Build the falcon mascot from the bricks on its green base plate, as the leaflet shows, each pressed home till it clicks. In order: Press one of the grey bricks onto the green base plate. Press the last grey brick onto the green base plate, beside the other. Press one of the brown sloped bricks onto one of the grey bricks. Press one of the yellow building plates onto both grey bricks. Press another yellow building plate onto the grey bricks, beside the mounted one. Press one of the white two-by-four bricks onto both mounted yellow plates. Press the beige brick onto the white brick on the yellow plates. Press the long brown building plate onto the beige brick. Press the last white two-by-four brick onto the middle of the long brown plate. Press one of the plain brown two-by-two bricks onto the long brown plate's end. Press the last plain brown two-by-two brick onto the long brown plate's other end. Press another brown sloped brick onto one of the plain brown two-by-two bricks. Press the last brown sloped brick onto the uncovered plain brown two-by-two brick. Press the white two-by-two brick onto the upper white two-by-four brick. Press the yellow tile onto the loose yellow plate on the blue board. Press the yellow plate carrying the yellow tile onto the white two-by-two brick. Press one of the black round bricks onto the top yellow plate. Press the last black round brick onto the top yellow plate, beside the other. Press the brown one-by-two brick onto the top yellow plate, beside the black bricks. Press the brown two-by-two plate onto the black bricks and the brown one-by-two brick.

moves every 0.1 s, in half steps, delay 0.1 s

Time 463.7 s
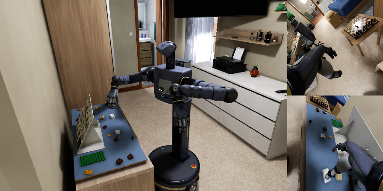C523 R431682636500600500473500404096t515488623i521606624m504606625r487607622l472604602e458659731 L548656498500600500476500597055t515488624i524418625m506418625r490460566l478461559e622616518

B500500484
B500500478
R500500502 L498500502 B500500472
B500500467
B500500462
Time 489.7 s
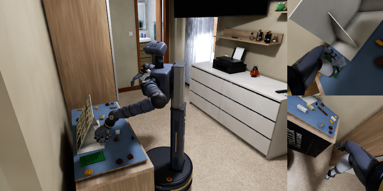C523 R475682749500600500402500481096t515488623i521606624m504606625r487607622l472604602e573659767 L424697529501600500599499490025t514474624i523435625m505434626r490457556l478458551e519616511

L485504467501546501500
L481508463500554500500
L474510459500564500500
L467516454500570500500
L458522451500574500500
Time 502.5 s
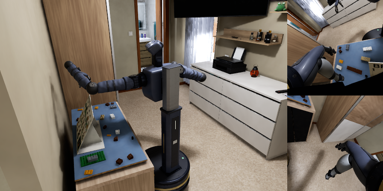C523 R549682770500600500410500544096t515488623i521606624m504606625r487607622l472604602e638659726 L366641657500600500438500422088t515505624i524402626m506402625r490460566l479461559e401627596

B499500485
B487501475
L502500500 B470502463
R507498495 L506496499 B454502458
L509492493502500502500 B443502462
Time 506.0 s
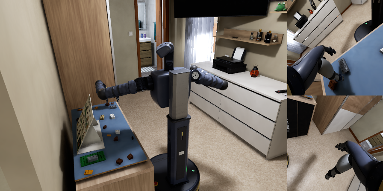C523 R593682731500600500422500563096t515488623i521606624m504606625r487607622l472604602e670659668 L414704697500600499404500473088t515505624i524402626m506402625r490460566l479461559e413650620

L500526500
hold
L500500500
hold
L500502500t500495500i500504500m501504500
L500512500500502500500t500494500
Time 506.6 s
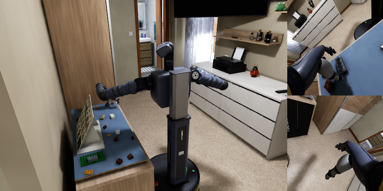C523 R593682731500600500422500563096t515488623i521606624m504606625r487607622l472604602e670659668 L414709697500600500404500473088t515505624i524402626m506402625r490460566l479461559e414653621

L502524500500504500500t500495500i500504500m500505500e502502506
L502528500t500495500i500504500m500505500
L500524500t500495500i500504500m500505500
L500518500t500495500i500504500m500505500
L500510500t500495500i500504500m500505500
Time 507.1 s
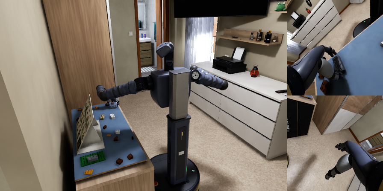C523 R593682731500600500422500563096t515488623i521606624m504606625r487607622l472604602e670659668 L414715697500600500403500475071t515496624i524410626m506410625r490460566l479461559e415654622

Lt500495500i500504500m500505500
Lt500495500i500504500m500505500
Lt500495500i500504500m500505500
Lt500501500i500504500m500500499
Lt500499500i499500500m500501500
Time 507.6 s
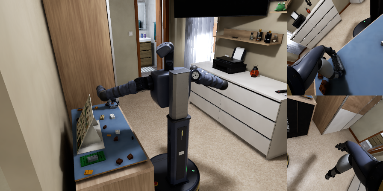C523 R593682731500600500422500563096t515488623i521606624m504606625r487607622l472604602e670659668 L414716697500600500403500475061t515491624i524415626m506416626r490460566l479461559e415654622

L500496500t501483499i499506500m500508499r500499499l500500499
L502474504t502466494i499514499m500516497r500500497l500500497
L504444506502502502500t503457489i499521497m499521495
L509410511505508508500r500500497l501500497
L513388511505510512500t503458488i498523496m499523494r500500497l501499498
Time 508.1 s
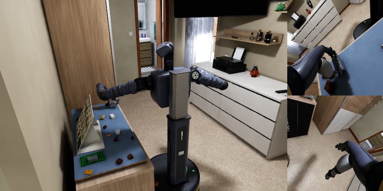C523 R593682731500600500422500563096t515488623i521606624m504606625r487607622l472604602e670659668 L414708698498600501403499476057t515488624i524416625m506416625r490460563l479461557e414652622

L520376499505510512500r500500497l501499498e485452485
L526378476503506510500r500500497l500500498
L533394450498500504500
L537420433496494498500i499522497r500499497l500500498
L539450431495492490500
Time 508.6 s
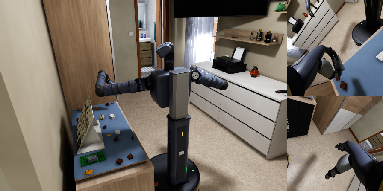C523 R593682731500600500422500563096t515488623i521606624m504606625r487607622l472604602e670659668 L421677692490599503402491480057t515488625i523416625m506416625r490460559l479460554e410641615

L540476439495492486500
L533494454495492486500r500499499l500499499
L526504468497494488500
L513506485
L504504496r499499499l500499499
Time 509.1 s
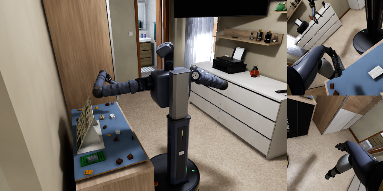C523 R593682731500600500422500563096t515488623i521606624m504606625r487607622l472604602e670659668 L430673679499600500403499474057t515488625i524416625m506416625r490459557l478459552e410637600

L500502500500500498500
hold
hold
B494500500
B483500500
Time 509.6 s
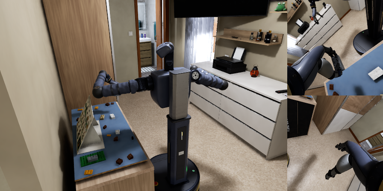C523 R593682731500600500422500563096t515488623i521606624m504606625r487607622l472604602e670659668 L430673679500600500403500474057t515488625i524416625m506416625r490458556l478458551e410637599

B471500500
B461500499
B452500498
L502498498 B444500498
B438500499
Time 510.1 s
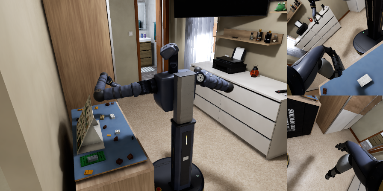C523 R600682713500600500422500562096t515488623i521606624m504606625r487607622l472604602e676659653 L437673660500600500403500474057t515488625i524416625m506416625r490458556l478458551e416637583

B435500500
B434500500
B435500500
B439500500
B445500500
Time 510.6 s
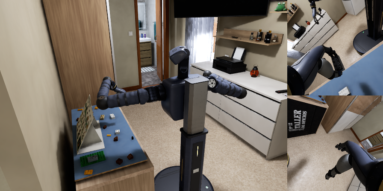C523 R613682680500600500422500563096t515488623i521606624m504606625r487607622l472604602e689659620 L450673628500600500403500474057t515488625i524416625m506416625r490458556l478458551e428637551

B453500500
B462500500
B473500500
B485500500
hold
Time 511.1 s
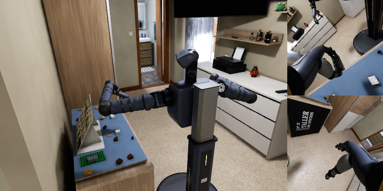C523 R621682660499600500422499563096t515488623i521606624m504606625r487607622l472604602e697659599 L458673608500600501403500474057t515488625i524416625m506416625r490458556l478458551e437637529

hold
hold
hold
hold
hold
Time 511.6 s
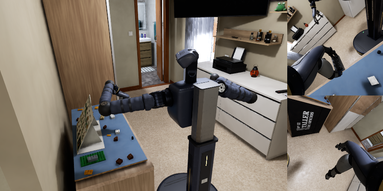C523 R621682660500600500422500563096t515488623i521606624m504606625r487607622l472604602e698659597 L458673608500600500403500474057t515488625i524416625m506416625r490458556l478458551e437637529

hold
L524498476
L550494446
L566492413500498500500
L575494393
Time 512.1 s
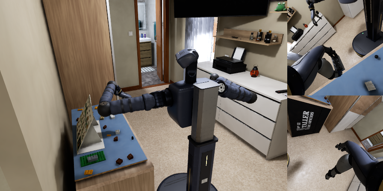C523 R620682661500600500422500563096t515488623i521606624m504606625r487607622l472604602e697659598 L464673601500600500403500474057t515488625i524416625m506416625r490458556l478458551e438634522

L572496381500496500500t502458488r500499499
L564500373e564410373
L549502368500496498500
L535502363
L512504359500496498500
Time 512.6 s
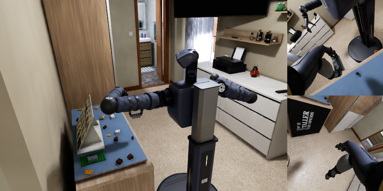C523 R620682661500600500422500563096t515488623i521606624m504606625r487607622l472604602e697659598 L481672567499600500404499471057t514488625i524416625m506416625r490457556l478458551e452613490

L495508360
L471512366498496498500
L445516373498496498500
L420520387
L399524403498498500500
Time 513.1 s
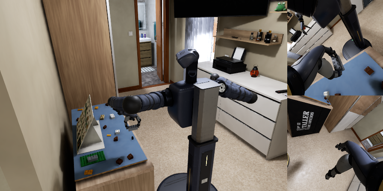C523 R621682661499600500422500563096t515488623i521606624m504606625r487607622l472604602e697659598 L474675532500600501405500468057t514488625i524416625m506416625r490457556l478458551e485600466

L382530422498496500500
L374534438498496500500
L367538455
L364542471498498502500
L365548487498496502500
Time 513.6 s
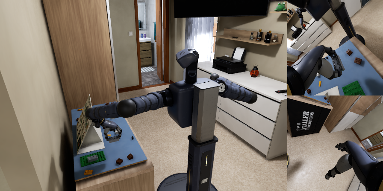C523 R621682661499600500422500563096t515488623i521606624m504606625r487607622l472604602e697659598 L442684515501600501406501465057t514488625i524416625m506416625r490457556l478458551e478606467

L368554499
L376560508498498502500
L391568513498498502500
L419570516t505458488
L447568514
